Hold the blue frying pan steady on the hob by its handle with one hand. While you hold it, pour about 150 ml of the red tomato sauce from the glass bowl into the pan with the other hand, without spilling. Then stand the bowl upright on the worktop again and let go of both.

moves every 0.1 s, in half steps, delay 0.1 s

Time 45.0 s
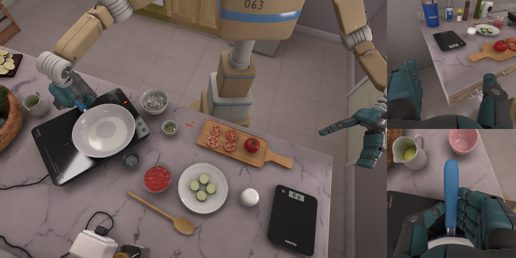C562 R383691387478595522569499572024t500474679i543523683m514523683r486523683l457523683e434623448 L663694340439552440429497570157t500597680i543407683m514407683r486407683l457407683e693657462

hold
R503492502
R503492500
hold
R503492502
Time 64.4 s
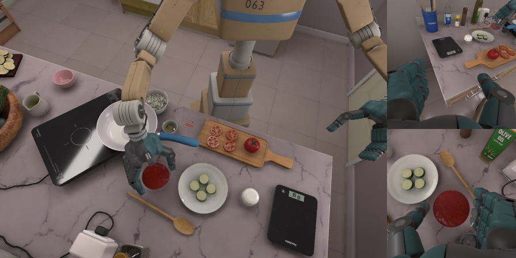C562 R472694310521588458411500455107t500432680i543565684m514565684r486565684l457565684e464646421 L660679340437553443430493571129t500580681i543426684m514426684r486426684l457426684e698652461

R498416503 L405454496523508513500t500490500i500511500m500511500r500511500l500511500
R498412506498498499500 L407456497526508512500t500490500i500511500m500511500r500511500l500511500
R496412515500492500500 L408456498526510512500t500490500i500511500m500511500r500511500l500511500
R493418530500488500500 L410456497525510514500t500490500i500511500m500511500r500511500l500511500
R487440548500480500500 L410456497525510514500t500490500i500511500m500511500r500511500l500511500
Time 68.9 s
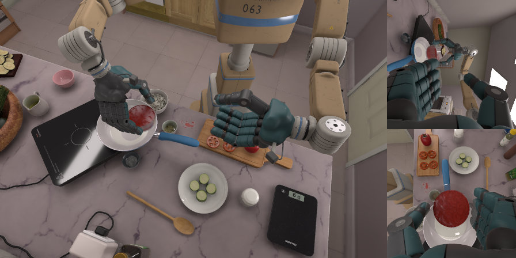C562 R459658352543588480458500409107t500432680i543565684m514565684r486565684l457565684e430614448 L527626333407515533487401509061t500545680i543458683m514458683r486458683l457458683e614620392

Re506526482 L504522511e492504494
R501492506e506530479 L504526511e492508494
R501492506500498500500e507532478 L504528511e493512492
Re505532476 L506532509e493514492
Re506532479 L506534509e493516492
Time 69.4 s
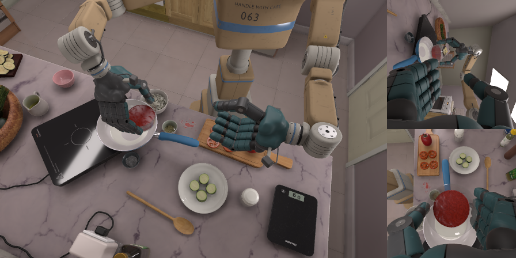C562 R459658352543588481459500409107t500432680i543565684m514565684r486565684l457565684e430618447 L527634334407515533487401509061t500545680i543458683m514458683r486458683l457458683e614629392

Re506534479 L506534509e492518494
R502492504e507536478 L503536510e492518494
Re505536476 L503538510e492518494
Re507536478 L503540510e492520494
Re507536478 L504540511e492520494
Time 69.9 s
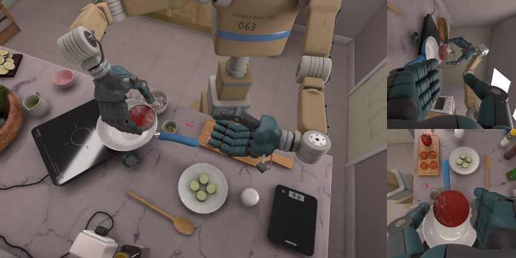C562 R459657352543588481459500409107t500432680i543565684m514565684r486565684l457565684e429622445 L527646333407515533487401509061t500545680i543458683m514458683r486458683l457458683e614640392

Re507536478 L504534511e493518492
Re508538476 L504530508e493516492
R501494506e507540475 L504534508e493520492
Re508540473 L504538508e493522492
Re508540473 L504534508e493522492
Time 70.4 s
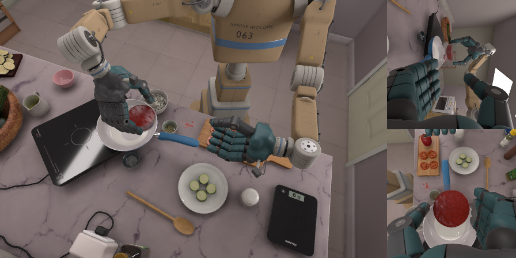C562 R459657352543588481458500409107t500432680i543565684m514565684r486565684l457565684e429628443 L527657334407515533487401509061t500545680i543458683m514458683r486458683l457458683e615651392

Re509542472 L503534510e493524492
Re509542472 L504536508e495526494
Re510542470 L504536508e495526494
R501494506e510542467 L504532508e495524494
Re510542467 L504530508e493524492
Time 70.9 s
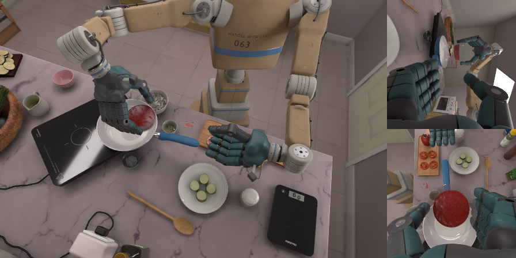C562 R459657352543588481458500409107t500432680i543565684m514565684r486565684l457565684e430635440 L527668334407515533487401509061t500545680i543458683m514458683r486458683l457458683e615664391

R501496506e510544467 L504528508e494524491
Re511544466 L504526508e494526491
Re511538468 L502522507e496518492
Re510532470 L502518507e495510494
Re509528472 L502514507e495504494
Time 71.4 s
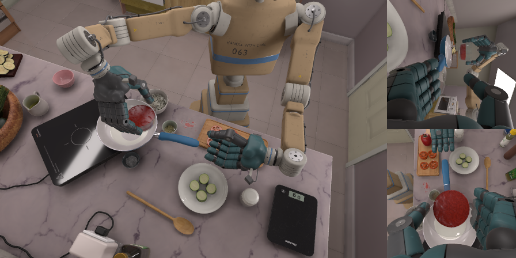C562 R459657352543588481458500409107t500432680i543565684m514565684r486565684l457565684e431642436 L527676334407515533487401509061t500545680i543458683m514458683r486458683l457458683e615676391

L504514508e495502494
R502498504 L504510508e495496494
L502506507e495492494
hold
hold
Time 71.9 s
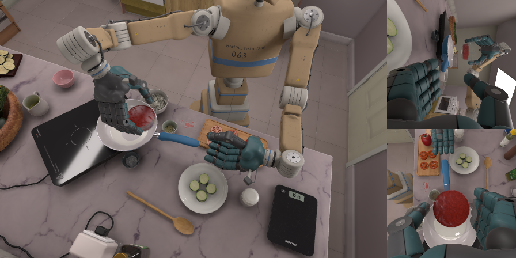C562 R459658352543588481459501409107t500432680i543565684m514565684r486565684l457565684e432645434 L527680334407515533487401509061t500545680i543458683m514458683r486458683l457458683e615681391

hold
hold
L500506507502500501500t500499500
L492516507t500495500i500504500m500504500r500504500l500504500
L483524510504500501500
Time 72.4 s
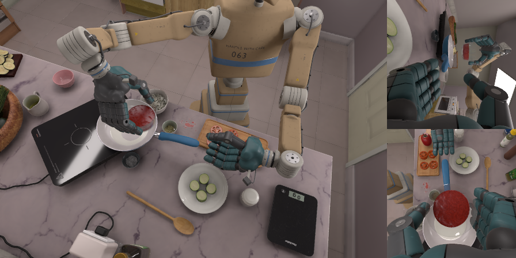C562 R459658352543588481459500409107t500432680i543565684m514565684r486565684l457565684e432645434 L527681334407515533488401508061t500545680i543458683m514458683r486458683l457458683e615681391

L473526512507500500500t500495500i500504500m500504500r500504500l500504500
L468520516t500495500i500504500m500504500r500504500l500504500
L468510519t500495500i500504500m500504500r500504500l500504500
L468504519i500504500m500504500r500504500l500504500
L468502519t500494499i500501500m500501500r500501500l500501500
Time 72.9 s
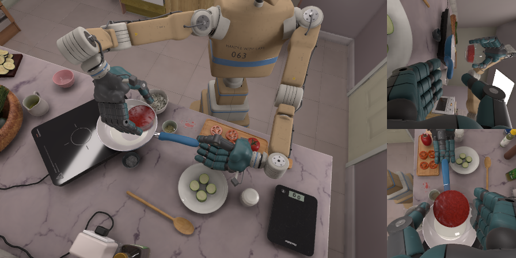C562 R459658352543588481459501409107t500432680i543565684m514565684r486565684l457565684e432645434 L519687335407513534488401505050t500539681i543464683m514464683r486464683l457464683e610680392

L474500518500500500500t500498499i500501500m500501500r500501500l500501500
L482498517t500495499i500501500m500501500r500501500l500501500
L493498512t500490498i500504500m500504500r500504500l500504500
L502496511t500499500i500500501m500500501r500500501l500500501
L506494509t500503500i500500501m500500501r500500501l500500501
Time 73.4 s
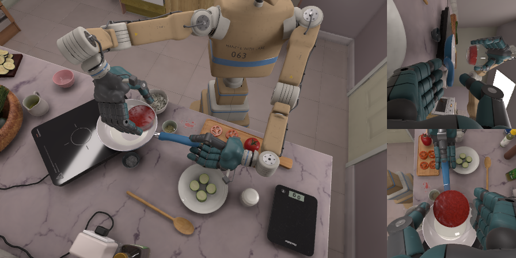C562 R459658352543588481459501409107t500432680i543565684m514565684r486565684l457565684e432645434 L511688337407513534488401505039t500532679i543467683m514467683r486467683l457467683e606678393

Lt500505501i500499500m500499500r500499500l500499500
hold
Lt500499501i500504500m500504500r500504500l500504500
R502496507 L504492511t500492501i500509500m500509500r500509500l500509500
R502500507500502497500 L504488511t500489500i500512500m500512500r500512500l500512500
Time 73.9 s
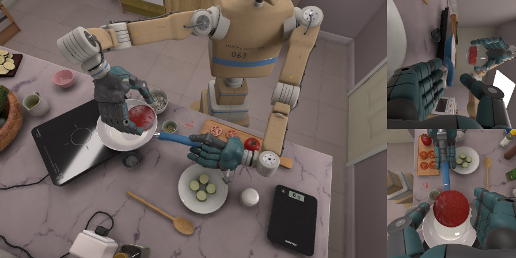C562 R459658352543588481459501409107t500432680i543565684m514565684r486565684l457565684e432645434 L511688337407513534488401505041t500535680i543468684m514468684r486468684l457468684e606679393

R502506507498502493500 Lt500488500i500512500m500512500r500512500l500512500
R502512507498502489500 Lt500488500i500511500m500511500r500511500l500511500
R502514507498500486500 Lt500495498i500501499m500501499r500501499l500501499
R501516506496500482500 L504492508t500490496i500502498m500502498r500502498l500502498
R500516507497502480500 Lt500484492i500504497m500504497r500504497l500504497
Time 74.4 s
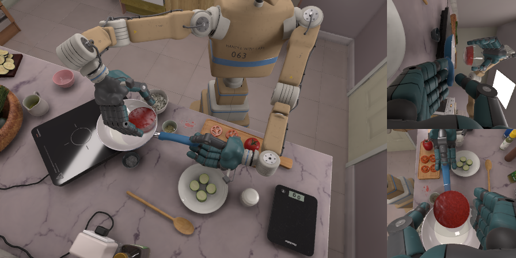C562 R459661352550584480458503409107t500432680i543565684m514565684r486565684l457565684e430645439 L512688338407513534488401504016t500522680i543481684m514481684r486481684l457481684e606679393

R498516509497502480500 Lt500484492i500506497m500507497r500506497l500506497
R500516507497500480500 Lt500486494i500508498m500508498r500508498l500508498
R500514507498500483500 Lt500490496
R501512506498502486500
R500508507498502489500 Lt500489496
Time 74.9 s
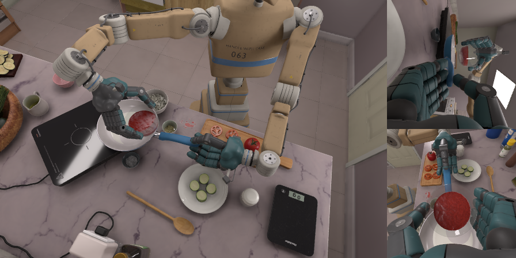C562 R459667351565572477459509409107t500432680i543565684m514565684r486565684l457565684e428645445 L511688337407513534488401505009t500516677i543482682m514482682r486482682l457482682e606679393

R501504508499500492500 Lm500507498r500507498
R503500510499500494500 Li500507498l500507498
L504494511
R501496508
hold
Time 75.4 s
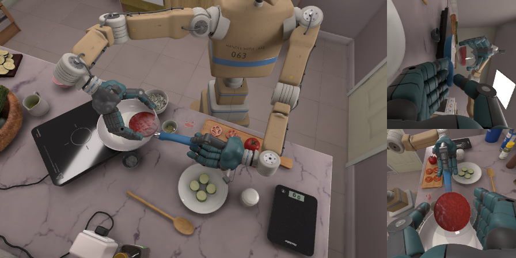C562 R459669352569568477459511410107t500432680i543565684m514565684r486565684l457565684e428646447 L512688337407513534488401505009t500517677i543482683m514482683r486482683l457482683e606679393

hold
R501494506499500494500
R500494507498500489500
R500496507498500486500
R498496509496500485500
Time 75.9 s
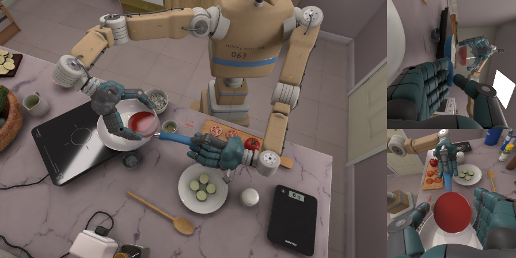C562 R459669352573565477459513409107t500432680i543565684m514565684r486565684l457565684e428647447 L512688337407513534488401505009t500517677i543482683m514482683r486482683l457482683e606679393

R500496507498500483500
R498496509499502482500
R500496507497502480500
R497496508496500482500
R497498508496500482500
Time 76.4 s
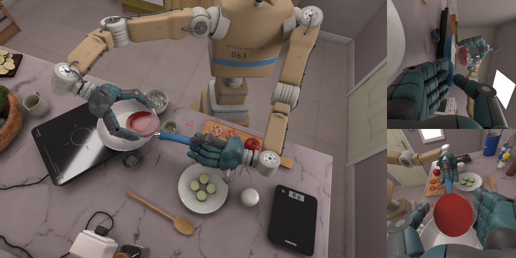C562 R458669352583551475462517409107t500432680i543565684m514565684r486565684l457565684e428650448 L511687338407513534488401505009t500517677i543482683m514482683r486482683l457482683e606679393

R500498507497500480500
R500496507499500482500
R498494506498500483500
R497494508498502483500
R498496509498502483500
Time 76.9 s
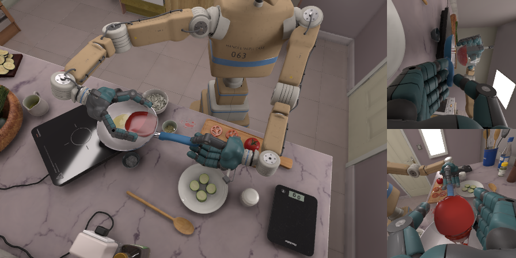C562 R456670352590535474465522409107t500432680i543565684m514565684r486565684l457565684e428657447 L512688337407513534488401505009t500517677i543482683m514482683r486482683l457482683e606679393

R498496506496500485500
R498494506498500486500
R500494507498500486500
R500494507498500489500
R500496507498500489500
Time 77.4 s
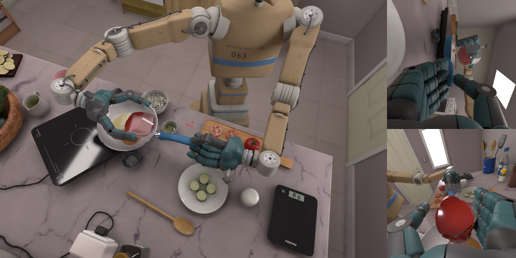C562 R455670352594522473468525409107t500432680i543565684m514565684r486565684l457565684e429662446 L512688337407513534488401504009t500517677i543482683m514482683r486482683l457482683e606679393

R501494506499500492500
R501496506499500494500
R502494507499500494500
R502494507 Li500507498m500508498r500508498l500507498
R504494505500502497500
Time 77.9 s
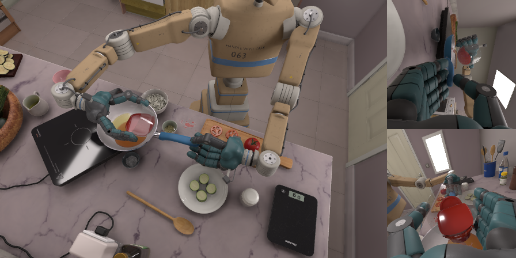C562 R455670352595515473470527408107t500432680i543565684m514565684r486565684l457565684e429665445 L512688338407513534488401505009t500517677i543482683m514482683r486482683l457482683e606679393

R504494505
R502494507498500499500
hold
Rt500527499i500487500m500487500r500487500l500487500 L504494511
hold
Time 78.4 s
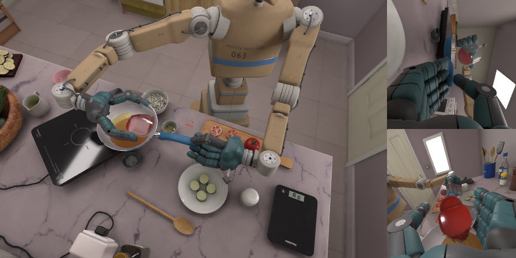C562 R455670352595513473470527408107t500432680i543565684m514565684r486565684l457565684e430665445 L512688338407513534488401505009t500517678i543483683m514483683r486483683l457483683e606679393

R504494505
hold
R504494505499500502500
R506494505501500508500
R508492506501500516500
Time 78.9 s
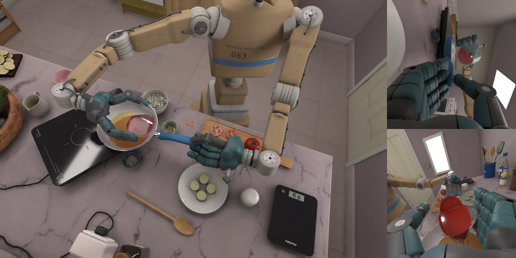C562 R455670352595515473470527408107t500432680i543564684m514564684r486564684l457564684e430665445 L512688338407513534488401505009t500517678i543483683m514483683r486483683l457483683e606679393

R511492506502500524500
R512492507503500532500
R514490505502500534500
R514490505502500534500
R511492506503500532500
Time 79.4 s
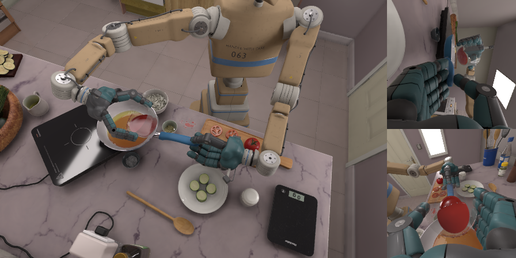C562 R457670352589537474465521409107t500432680i543564684m514564684r486564684l457564684e428656447 L512688338407513534488401505009t500517678i543483683m514483683r486483683l457483683e606679393

R510490507505500534500
R510490507503500532500
R510490507502500534500
R508492506502498534500
R508492506503498532500
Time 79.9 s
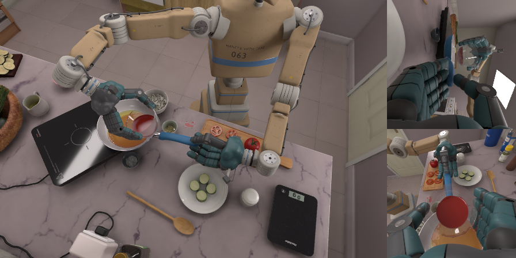C562 R459669352573564476459513409107t500432680i543564684m514564684r486564684l457564684e428647447 L512688338407513534488401505009t500517678i543483683m514483683r486483683l457483683e606679393

R506494505503500532500
R505494506501500531500
R504494508502498527500
R502494507500500520500
R502494504500500510500
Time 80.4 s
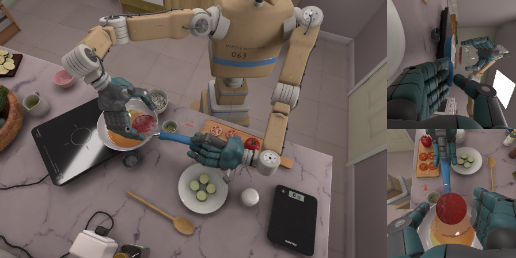C562 R459669352550584480458503409107t500431680i543564684m514564684r486564684l457564684e429645443 L512687338407513534488401505009t500517678i543483683m514483683r486483683l457483683e606679393

hold
R502496507
hold
hold
R502494507499500504500
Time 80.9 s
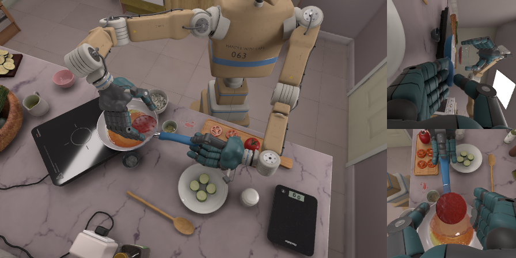C562 R459669352547586480458502409107t500431680i543564684m514564684r486564684l457564684e429646442 L512688338407513534488401505009t500517678i543483683m514483683r486483683l457483683e606679393

R501494506500500507500
R501494506500500507500
R501494506500500507500
hold
hold
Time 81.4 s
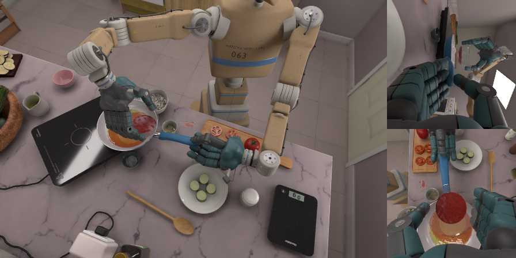C562 R459669352543588480458500409107t500431680i543564684m514564684r486564684l457564684e430646441 L512688338407513534488401505009t500517678i543483683m514483683r486483683l457483683e606679393

hold
hold
R502496507
R502498507
hold
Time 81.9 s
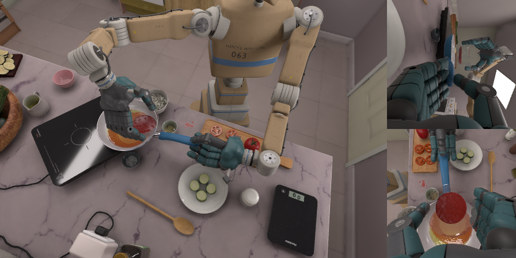C562 R459670352542588480458500409107t500431680i543564684m514564684r486564684l457564684e430646441 L512688338407513534488401505009t500517678i543483683m514483683r486483683l457483683e606679393

Lt500489496m500508496r500508496
hold
hold
R503490502
R505484494
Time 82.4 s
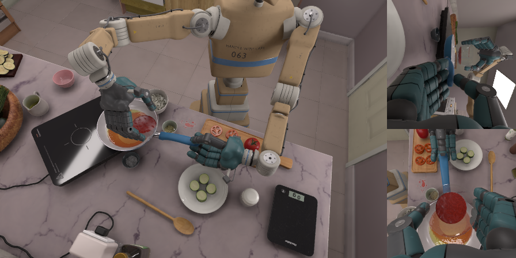C562 R459670352542588480458500409107t500431680i543564684m514564684r486564684l457564684e429646441 L512687338407513534488401505009t500517678i543483683m514483683r486483683l457483683e606679393

R509478482500502500500
R511474468500506500500
R517476450500514500500
R524480435499520502500
R528488426499526502500
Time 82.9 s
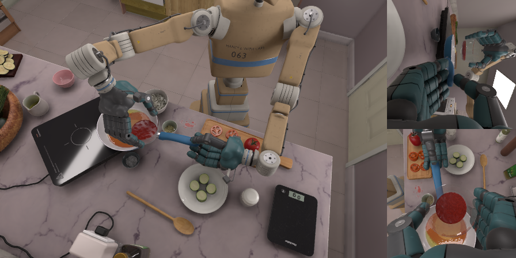C562 R462665342541588477451500413107t500431680i543564684m514564684r486564684l457564684e434652428 L512688338407513534488401505009t500517678i543483683m514483683r486483683l457483683e606679393

R529496422499532502500
R528502421497534500500
R528510423497532500500
R522532444497524500500
R514558468497514500500
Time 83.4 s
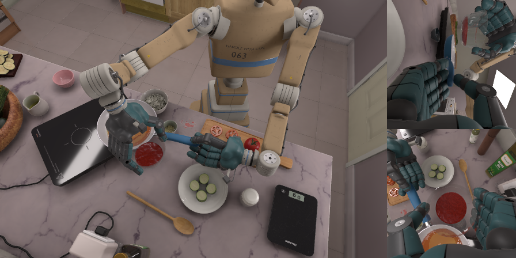C562 R468666322534588468431500428107t500431680i543564684m514564684r486564684l457564684e448659408 L512688338407513534488401505009t500517678i543483683m514483683r486483683l457483683e606680393

R503572490497508500500
R500574500
R499572504
R502566504500500500500
R502558504
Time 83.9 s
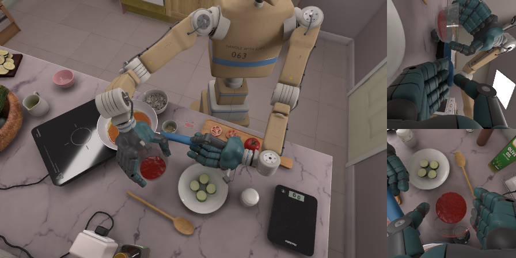C562 R469688316531588465426500433107t500431680i543564684m514564684r486564684l457564684e448671411 L512688338407513534488401505009t500517678i543483683m514483683r486483683l457483683e606680393

R502550504
R501540506
R501528506
R500520503
R500518503
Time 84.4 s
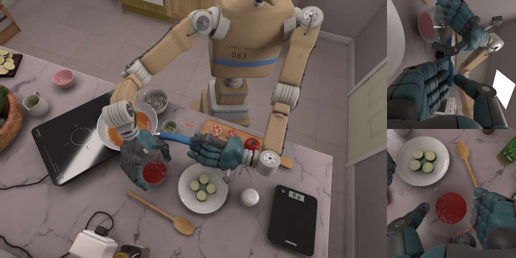C562 R469701316531588465426500433107t500431680i543564684m514564684r486564684l457564684e448678415 L512687338407513534488401505009t500517678i543483683m514483683r486483683l457483683e606680393

R502516504
R502510504
hold
hold
hold
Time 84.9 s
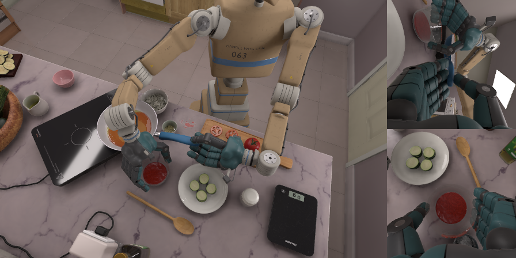C562 R469704316531588465426499433107t500431680i543564684m514564684r486564684l457564684e448680416 L512687338407513534488401505009t500517678i543483683m514483683r486483683l457483683e606679393

hold
hold
hold
hold
R502502504t500523500i500489500m500489500r500490500l500489500 Lt500491497i500505498m500507497r500506497l500505498
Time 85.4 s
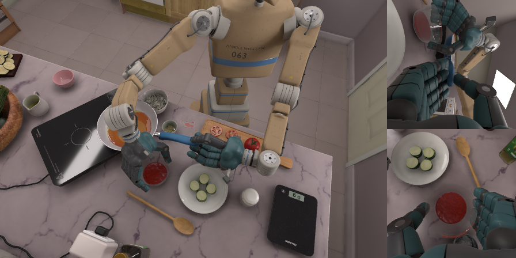C562 R469704316531588465426499433107t500431680i543564684m514564684r486564684l457564684e448680416 L512688338407513534488401504009t500517678i543483683m514483683r486483683l457483683e606679393

Rt500509501i500496500m500496500r500496500l500496500 Lt500497499i500502499m500502499r500502499l500502499
Rt500499500i500501500m500501500r500501500l500501500 Lt500501500i500499500m500499500r500499500l500499500
Rt500499500i500501500m500501500r500501500l500501500 Li500499500m500499500r500499500l500499500
Rt500499500i500502500m500502500r500502500l500502500 Lt500502500i500499500m500499500r500499500l500499500
Rt500499500i500502500m500502500r500502500l500502500 Lt500503500i500498500m500498500r500498500l500498500
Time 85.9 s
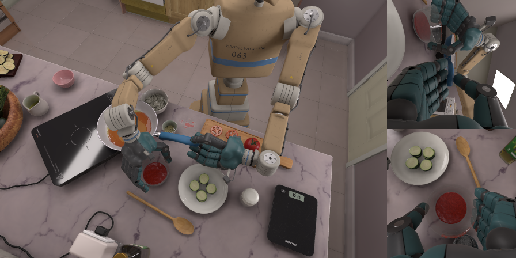C562 R469704316531588465426499433112t500429679i543566683m514566683r486566683l457566683e448680416 L512688338407513534488401504012t500518678i543481683m514481683r486481683l457481683e606679393

Rt500496500i500505500m500505500r500505500l500505500 Lt500507501i500495500m500495500r500495500l500495500
Rt500489501i500510500m500510500r500510500l500510500 Lt500514502i500489500m500488500r500488500l500489500
Rt500487501i500512500m500514500r500512500l500512500 Lt500519502i500485500m500486500r500486500l500485500
R502496504t500488501i500511500r500511500l500511500 Lm500482500r500484500
Rt500494500 Lt500512501i500492500m500491500r500491500l500492500
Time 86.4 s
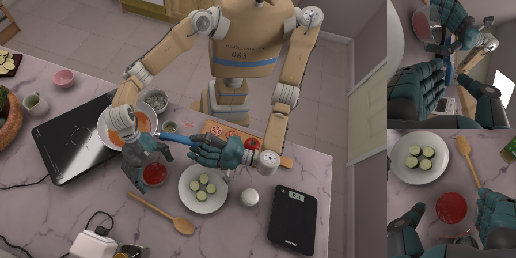C562 R469705316531588465426500433132t500419680i543577684m514577684r486577684l457577684e448681416 L512687338407513534488401505037t500531680i543468683m514468683r486468683l457468683e606679393

Rm500503500 Lm500496500r500496500
hold
hold
hold
hold
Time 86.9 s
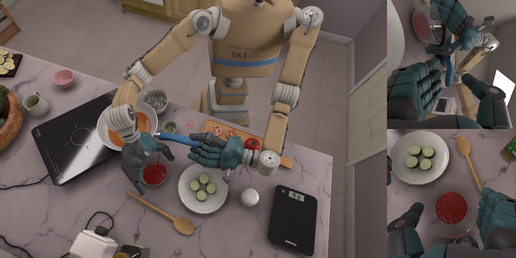C562 R469705316531588465426500433141t500415680i543582683m514582683r486582683l457582683e448681416 L512687338407513534488401505051t500539680i543462683m514462683r486462683l457462683e606679393

Lt500501500
hold
R502494501
hold
hold
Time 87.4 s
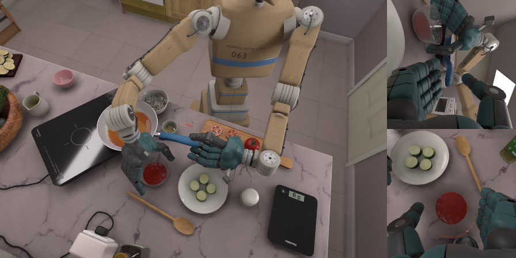C562 R469705316531588465426500433141t500415680i543582683m514582683r486582683l457582683e448681416 L512687338407513534488401505052t500540680i543462683m514462683r486462683l457462683e606679393

R502492504 L506494509
R502486504 L511494508
R500478503 L519492504
R502468501 L534490498
R503454502 L546488495
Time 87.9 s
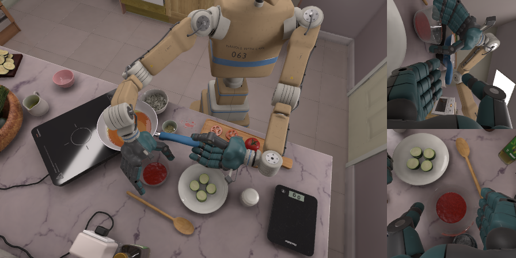C562 R469702316531588465426500433141t500415680i543582683m514582683r486582683l457582683e448680415 L514687337407513534488401505052t500540680i543462683m514462683r486462683l457462683e607680393

R502442504 L556484492
R502434504 L559480495
R500436503 L556476495
R502444504 L548478496
R502460504 L534482498
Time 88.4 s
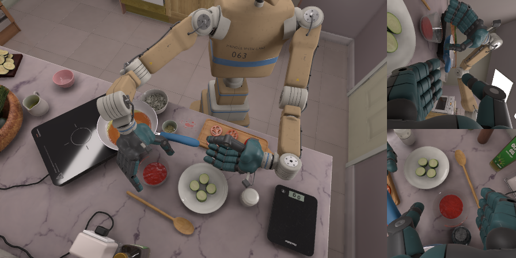C562 R469689316531588465426500433141t500415680i543582683m514582683r486582683l457582683e448672411 L527684333407513534488401504052t500540680i543462683m514462683r486462683l457462683e615681391

R500474503 L522486504
R500486503
hold
hold
hold
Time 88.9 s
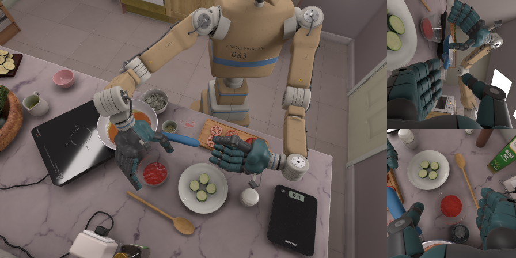C562 R469683316531588465426500433141t500415680i543582683m514582683r486582683l457582683e449669410 L532681332407513534488401505052t500540680i543462683m514462683r486462683l457462683e617680390

hold
hold
L504494508
L504492511
hold
